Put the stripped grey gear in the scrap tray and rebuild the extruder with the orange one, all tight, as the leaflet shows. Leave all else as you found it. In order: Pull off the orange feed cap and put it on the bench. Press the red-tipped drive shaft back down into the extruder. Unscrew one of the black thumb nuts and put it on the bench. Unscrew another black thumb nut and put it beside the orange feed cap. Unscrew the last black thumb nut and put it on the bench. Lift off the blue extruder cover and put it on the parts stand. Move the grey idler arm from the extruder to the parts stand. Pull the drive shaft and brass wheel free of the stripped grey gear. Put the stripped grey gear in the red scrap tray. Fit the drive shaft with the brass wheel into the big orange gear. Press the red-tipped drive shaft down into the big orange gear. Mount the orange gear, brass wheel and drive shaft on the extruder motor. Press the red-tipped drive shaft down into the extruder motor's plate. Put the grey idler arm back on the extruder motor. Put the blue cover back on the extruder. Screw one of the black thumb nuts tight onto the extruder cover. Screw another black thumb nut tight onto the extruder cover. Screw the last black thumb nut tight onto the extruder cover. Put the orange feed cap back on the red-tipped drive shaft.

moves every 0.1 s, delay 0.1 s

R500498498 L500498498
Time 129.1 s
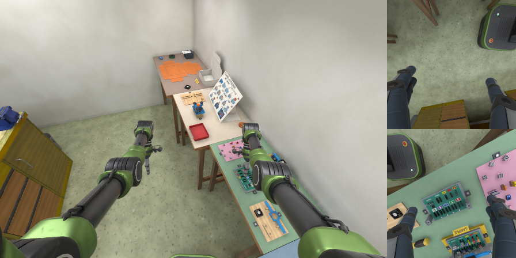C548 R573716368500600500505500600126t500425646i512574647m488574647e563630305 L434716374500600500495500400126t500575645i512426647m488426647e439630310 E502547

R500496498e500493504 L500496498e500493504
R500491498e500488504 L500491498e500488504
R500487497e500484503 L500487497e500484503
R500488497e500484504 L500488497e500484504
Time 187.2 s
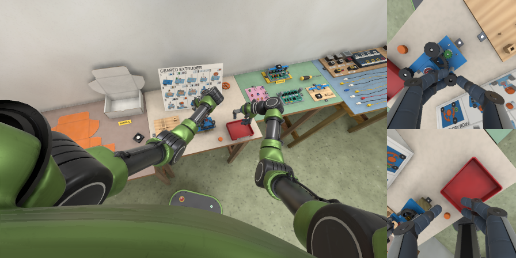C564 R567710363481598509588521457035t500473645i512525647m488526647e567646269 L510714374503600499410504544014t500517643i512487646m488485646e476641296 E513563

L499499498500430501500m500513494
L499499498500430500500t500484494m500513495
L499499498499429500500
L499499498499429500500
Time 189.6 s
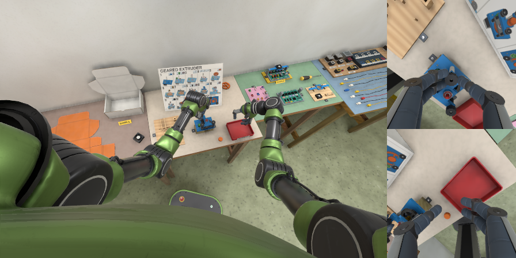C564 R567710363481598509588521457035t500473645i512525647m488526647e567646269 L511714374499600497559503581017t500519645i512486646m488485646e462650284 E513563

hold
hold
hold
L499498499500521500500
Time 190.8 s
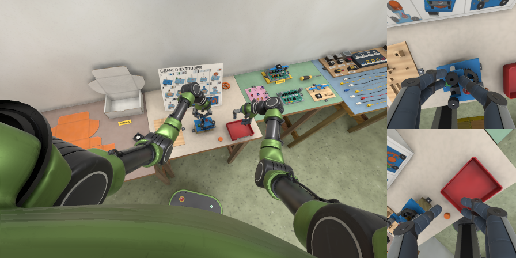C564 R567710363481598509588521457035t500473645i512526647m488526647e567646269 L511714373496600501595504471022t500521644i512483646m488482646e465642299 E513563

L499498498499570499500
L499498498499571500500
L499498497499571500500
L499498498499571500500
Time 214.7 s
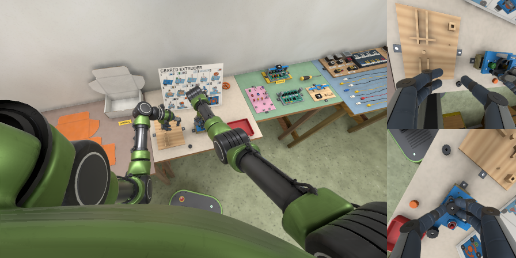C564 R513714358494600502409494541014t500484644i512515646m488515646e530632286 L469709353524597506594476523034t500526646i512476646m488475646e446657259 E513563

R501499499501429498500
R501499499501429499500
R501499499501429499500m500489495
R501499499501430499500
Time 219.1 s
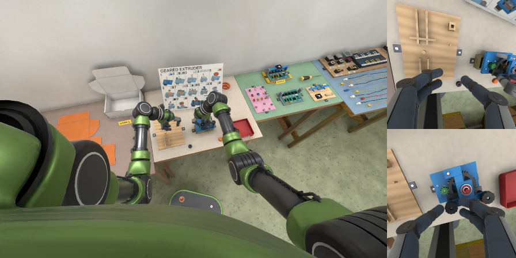C564 R512714358505600499599495486027t500477645i512522646m488522647e544645272 L469709353524597506594476523034t500526646i512476646m488475646e446657259 E513563

R500500500501570501500
R501500500501569501500
R500500500501563501500t500504500i500496500m500495500
R500500500501545501500
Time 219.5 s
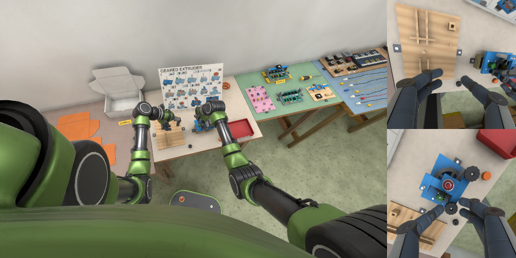C564 R513714358503600496561495421026t500478645i512521646m488521647e544649263 L469709353524597506594476523034t500526646i512476646m488475646e446657260 E513563

R499499500501525501500i500496500m500495500
Rt500503499i500497499m500497499
R500499499t500512495i500491497m500490496
Rt500517493i500488496m500487495
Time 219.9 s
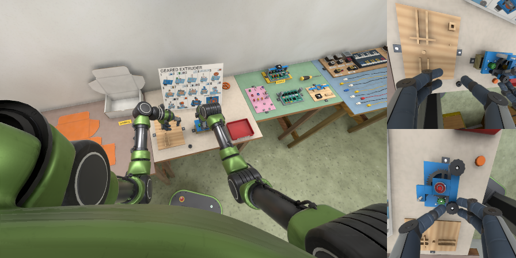C564 R512714359501600496542496409018t500482644i512517646m488517646e544650262 L469709353524597506594476523034t500526646i512476646m488475646e446657260 E513563

Rt500509497i500494498m500492497
Rt500510497i500494498m500491497
Rt500512495i500491497m500489496
R501499498500487499500
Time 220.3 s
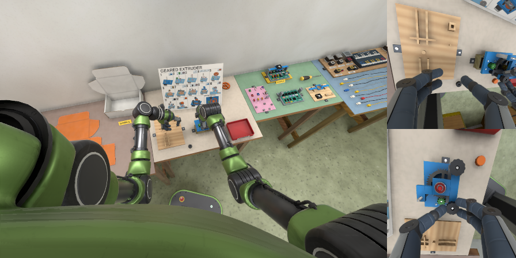C564 R512714358501600496542496409016t500483644i512516645m488516646e544650262 L469709353524597506594476523034t500526646i512476646m488475646e446657259 E513563

R500499498500466499500t500513495i500490497
R500499498500447500500i500491497
R500499498500436500500t500514494i500489496m500488495
R501499498500431501500t500516493i500488495m500486495
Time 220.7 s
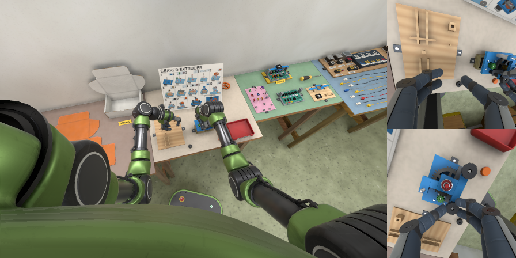C564 R512714358504600497572495431015t500483644i512515646m488516646e544649264 L469709353524597506594476523034t500526646i512476646m488475646e446657259 E513563

R501499498500429501500t500518493i500487495m500485495
R501499498500429501500m500486495
R501499497500429501500t500517493
R502499497499429501500
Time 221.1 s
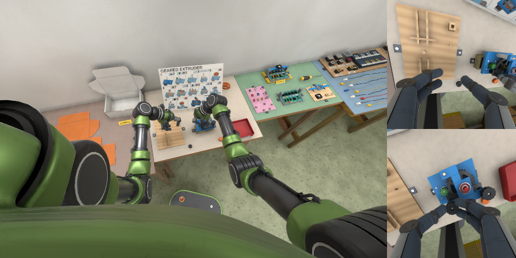C564 R512714358505600502599494513014t500483644i512515645m488515646e544643276 L469709353524597506594476523034t500526646i512476646m488475646e446657260 E513563

R502499497499429500500t500516494i500489496m500488495
R502499498499429500500
R503499498499429500500t500515494i500490496m500489496
R503499498499429500500
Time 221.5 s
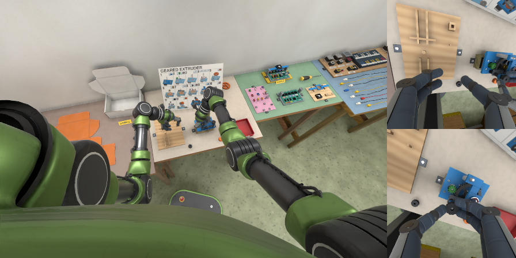C564 R512714358503600505567494574014t500483644i512515645m488515646e541636286 L469709353524597506594476523034t500526646i512476646m488475646e446657260 E513563

R503499498499429499500t500514494i500491496
R503499498499429499500
R503499498499429498500
R503499498500429498500t500516494i500490497
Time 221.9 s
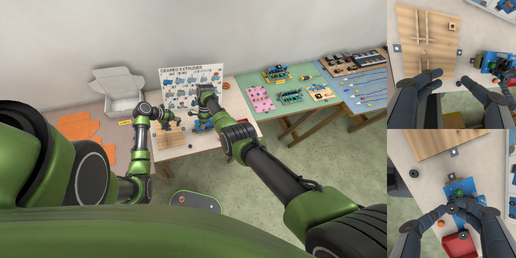C564 R512714358498600505483495598015t500483644i512515645m488515646e533623296 L469709353524597506594476523034t500526646i512476646m488475646e446657260 E513563

R503499499500429499500t500517493i500489496m500488495
R503499499500429499500t500518493i500488496m500487495
R503499499500429499500t500517493
R503499499501429498500
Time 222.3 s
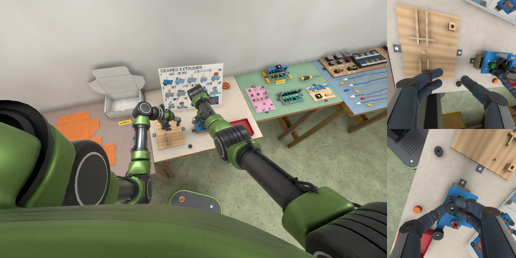C564 R512714358495600503423494564014t500484644i512515645m488515646e530626293 L469709353524597506594476523034t500526646i512476646m488475646e446657260 E513563

R502500499501429498500
R502500500501429498500t500515494i500489495m500488495
R501500500501429499500
R501499500501429499500
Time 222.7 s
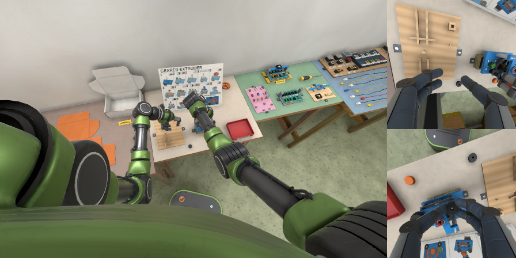C564 R513714358495600499401495489014t500483644i512515645m488515646e531637281 L469709353524597506594476523034t500526646i512476646m488475646e446657260 E513563

R501499500502430499500
R500499500502430499500
R500499499501430500500
R500499499501430500500t500514495i500490497m500489496
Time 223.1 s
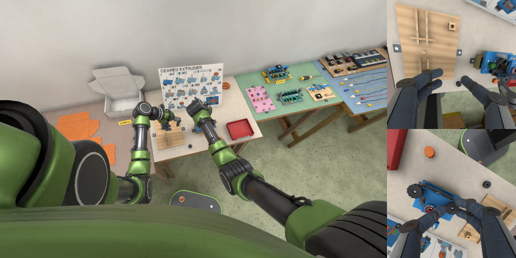C564 R512714358497600496439495421014t500483644i512515645m488515646e536645269 L469709353524597506594476523034t500526646i512476646m488475646e446657260 E513563

R500499499501431500500t500512496i500491497m500490497
R500499500502441500500t500507498i500495498m500494498
R501499500502461500500t500501500i500499500m500499500
R501500499501480500500t500499500i500501500m500501500
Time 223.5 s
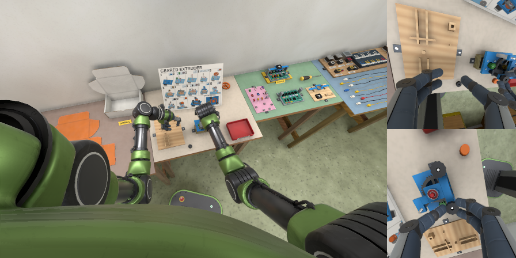C564 R512714358501600495508495400015t500483644i512515645m488516646e541649262 L469709353524597506594476523034t500526646i512476646m488475646e446657260 E513563

Rt500498500i500502500m500502500
Rt500498499i500502499m500502499
hold
hold
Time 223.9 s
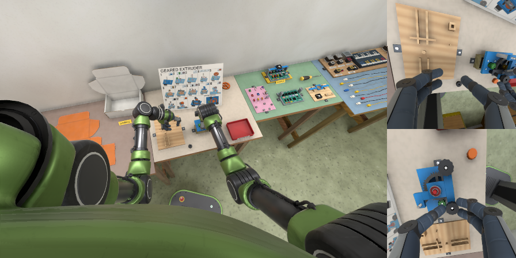C564 R512714359501600496519496402021t500480644i512518645m488518646e542650262 L469709353524597506594476523034t500526646i512476646m488475646e446657260 E513563

Ri500501500m500501500
R501499499500502500500
R501498498500519500500
R501498498500540500500
R501498499500558500500
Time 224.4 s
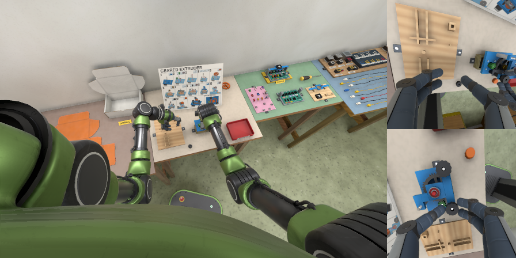C564 R512714358501600495509495400021t500480644i512518645m488519646e542650262 L469709353524597506594476523034t500526646i512476646m488475646e446657260 E513563

R502498499500566500500t500501500
R502498499501569500500
R502498500501571500500
R501498499501571499500
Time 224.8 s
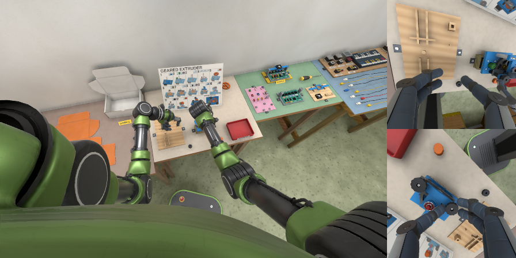C564 R513714358496600496432495427021t500480644i512518645m488519646e537646268 L469709353524597506594476523034t500526646i512476646m488475646e446657260 E513563

R501498499501571499500
R501498499500570499500
R501499498500570500500
R501499498500570500500t500499501m500502501
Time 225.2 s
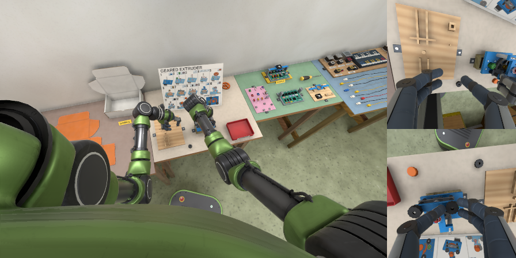C564 R513714358495600500400495498021t500481644i512518645m488519646e531637280 L469709353524597506594476523034t500526646i512476646m488475646e446657259 E513563

R501499497500571500500
R501498498499571500500m500501500
R501498497499570500500
R502497498499570500500
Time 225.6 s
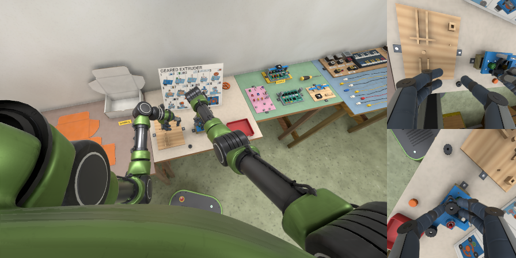C564 R512714358496600504423494563023t500479645i512518645m488520646e530629289 L469709353524597506594476523034t500526646i512476646m488475646e446657259 E513563

R501498497499570500500
R501498498499571500500
R500498497499571500500
R500498498500571501500
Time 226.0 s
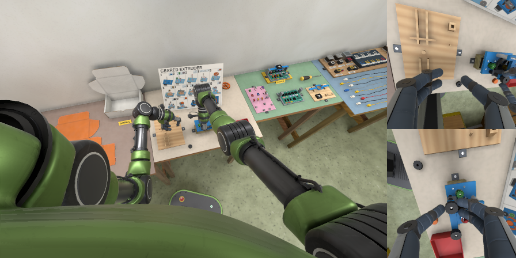C564 R512714358500600505492495600023t500479645i512518645m488520646e533623295 L469709353524597506594476523034t500526646i512476646m488475646e446657259 E513563

R500499498500570501500t500501499
R500499498500570501500
R500499498500570501500
R500499499500570501500
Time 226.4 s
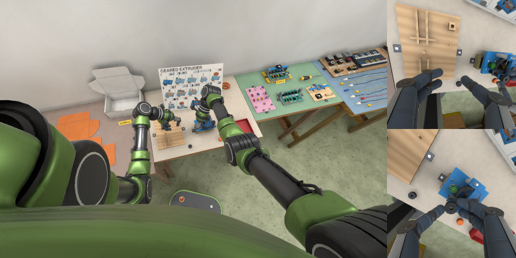C564 R512714358504600504573494568023t500479644i512518645m488520646e541635286 L469709353524597506594476523034t500526646i512476646m488475646e446657259 E513563

R500499499500570501500t500501500
R501499499500571501500t500501500
R500499499500571501500
R501500499501570501500
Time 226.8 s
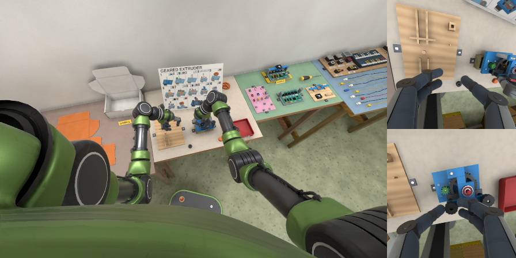C564 R512714358505600500600495505023t500479644i512518645m488520646e544642277 L469709353524597506594476523034t500526646i512476646m488475646e446657259 E513563

R500500499501570501500t500502500
R501500499501569501500
R501500500501568501500t500498501i500502502m500500501
R500500500502553501500i500499502m500497501
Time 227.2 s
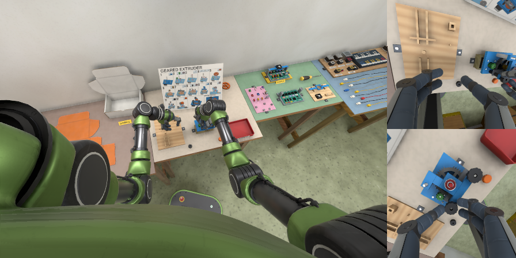C564 R512714358504600496573495432023t500480645i512518645m488520646e545648266 L469709353524597506594476523034t500526646i512476646m488475646e446657260 E513563

R500500500502533501500
Rt500501500i500499500m500499500
R500499499500505500500t500513496i500492497m500492497
Rt500524490i500483493m500483493
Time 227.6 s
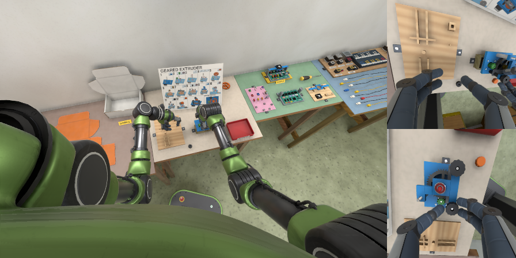C564 R512714359501600497542496409022t500478645i512518647m488518647e544650262 L469709353524597506594476523034t500526646i512476646m488475646e446657260 E513563

Rt500529485i500478490m500477490
Rt500521490i500485494m500483493
Rt500517493i500488496m500484494
Rt500513495i500491497m500487495
Rt500513496
R500498498t500513496i500491497m500488496
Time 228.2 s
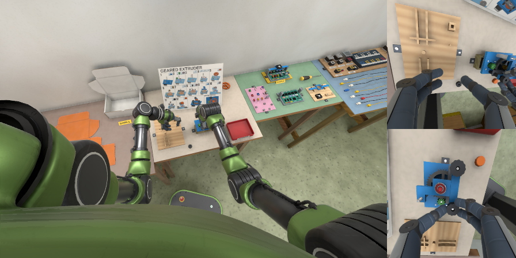C564 R512714358502600496542496409015t500483644i512514645m488516646e543650262 L469709353524597506594476523034t500526646i512476646m488475646e446657259 E513563

Rt500512496i500492497
Ri500493497m500489496
Ri500492497
Rt500513495m500488496
Rt500514494i500491496m500488495
Rt500513495i500491497m500488496
R500498498500494500500
R500498498500475500500
